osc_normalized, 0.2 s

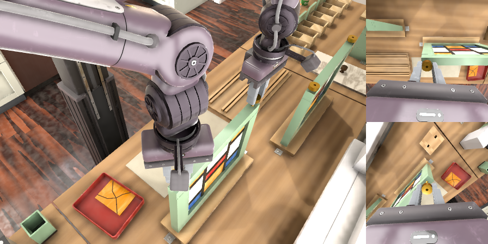R 446 -141 302, -1 0 -100, -66 -75 1, 24. L 446 145 295, 0 0 -100, -8 -100 0, 24. Base. Camera 615 -325 766, -41 48 -77, 76 65 0

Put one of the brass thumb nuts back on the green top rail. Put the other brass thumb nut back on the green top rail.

[0.006, 0.006, -0.025, -0.001, 0.003, 0.033, 0.99, 0.002, 0.000, -0.001, 0.000, 0.000, 0.000, 1.00, 0.000, 0.000, 0.000]
